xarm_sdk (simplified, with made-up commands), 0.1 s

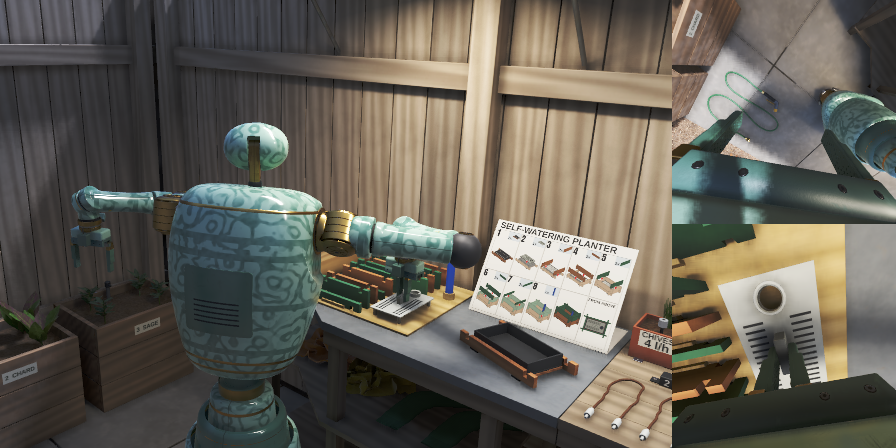R 365 -372 54, -1 -1 -100, -40 -92 1, 13. L 174 575 100, 0 0 -100, 0 -100 0, 110. Base. Camera -1385 -631 813, 92 25 -29, 27 -96 3
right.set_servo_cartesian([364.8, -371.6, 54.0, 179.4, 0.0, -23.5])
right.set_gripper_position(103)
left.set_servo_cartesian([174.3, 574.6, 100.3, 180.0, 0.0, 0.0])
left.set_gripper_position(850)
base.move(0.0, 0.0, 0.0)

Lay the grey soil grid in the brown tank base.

right.set_servo_cartesian([365.0, -371.6, 58.3, 179.3, 0.0, -23.5])
right.set_gripper_position(3)
left.set_servo_cartesian([174.4, 574.6, 100.2, 180.0, 0.0, 0.0])
